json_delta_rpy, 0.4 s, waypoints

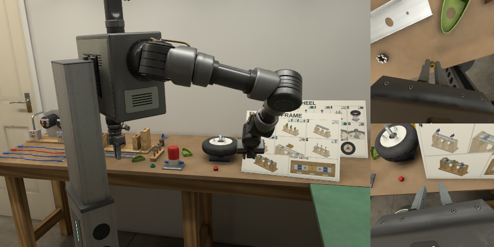R 552 -132 916, 46 54 -71, 76 -64 0, 30. L 153 412 850, 0 -1 -100, 15 -99 1, 13. Base. Camera -381 -1099 1444, 51 81 -27, 84 -54 -5

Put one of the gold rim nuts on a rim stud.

{"right": {"position": {"x": 0.5, "y": 0.1, "z": -0.3}}, "left": {"position": {"x": 82.9, "y": -44.4, "z": 33.0}, "rotation": {"roll": 0.5, "pitch": 0.0, "yaw": 33.4}, "grip": 0.00}}
